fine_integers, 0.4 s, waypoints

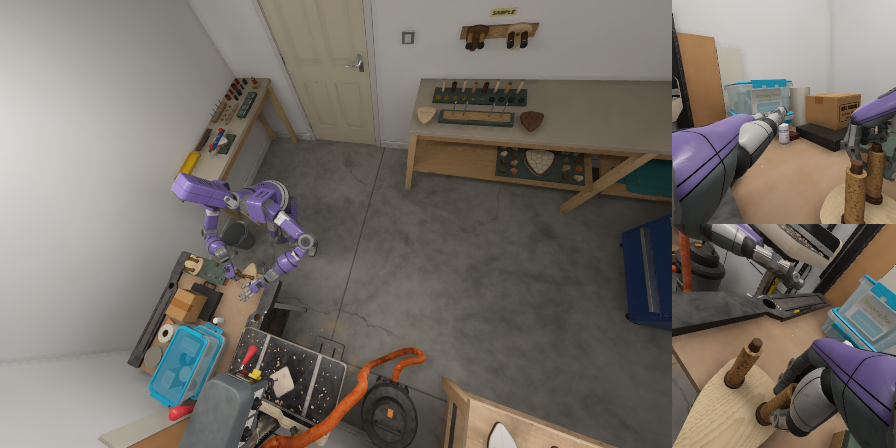R 473 -14 75, 0 0 -100, 93 38 0, 17, tips 15 31 124, 24 62 125, 6 63 125, -10 42 58. L 515 130 99, 11 -64 -76, -88 29 -37, 30, tips 56 -104 74, 27 -144 97, 4 -153 102, -18 -145 97. Base. Camera 472 1034 1553, -31 -30 -90, -29 93 -21
47344,-1431,7486,-17538,-26034,21,1657,1500,3105,12448,2372,6238,12531,630,6285,12547,-993,4200,5767,51469,12968,9908,14588,-22861,9265,2984,5599,-10359,7434,2665,-14360,9681,409,-15327,10189,-1782,-14451,9726,0,0,0

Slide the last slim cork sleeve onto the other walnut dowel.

47364,-1437,7339,-17553,-26028,3,2180,1486,2797,12470,2375,6547,12530,631,6576,12576,-988,4122,5815,51460,12964,9900,14705,-22973,9250,2977,5585,-10363,7436,2636,-14308,9720,410,-15380,10224,-1781,-14514,9712,-19,-55,0
